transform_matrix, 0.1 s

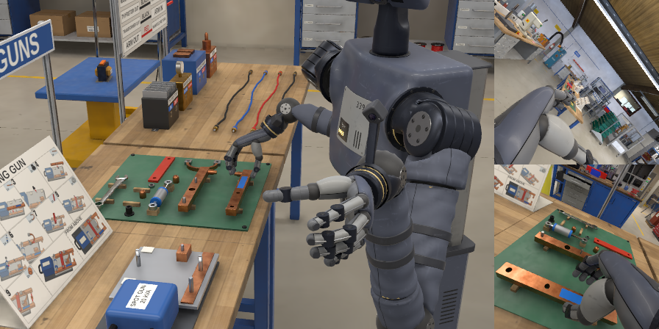R 190 -513 75, 23 21 -95, 85 -51 9, 46, tips 15 16 124, 21 77 125, 4 77 125, -12 78 122, -27 80 109. L 462 489 501, 100 7 4, 8 -99 -11, 96, tips 15 12 123, 21 -106 124, 4 -106 125, -13 -107 122, -28 -104 102. Base. Camera 737 1124 872, -30 -86 -41, -95 33 -1
right matrix: 0.470 0.853 0.227 0.190 0.833 -0.514 0.206 -0.513 0.292 0.092 -0.952 0.075; gripper: 0.046; thumb: 0.015 0.016 0.124; index: 0.021 0.077 0.125; middle: 0.004 0.077 0.125; ring: -0.012 0.078 0.122; little: -0.027 0.080 0.109
left matrix: -0.027 0.078 0.997 0.462 -0.110 -0.991 0.075 0.489 0.994 -0.108 0.035 0.501; gripper: 0.096; thumb: 0.015 0.012 0.123; index: 0.021 -0.106 0.124; middle: 0.004 -0.106 0.125; ring: -0.013 -0.107 0.122; little: -0.028 -0.104 0.102
base: 0.000 0.000 0.000

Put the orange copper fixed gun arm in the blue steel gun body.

right matrix: 0.470 0.853 0.228 0.192 0.833 -0.514 0.206 -0.512 0.293 0.093 -0.952 0.071; middle: 0.004 0.078 0.125; ring: -0.012 0.079 0.122; little: -0.028 0.080 0.109
left matrix: -0.027 0.078 0.997 0.462 -0.110 -0.991 0.075 0.489 0.994 -0.108 0.036 0.501
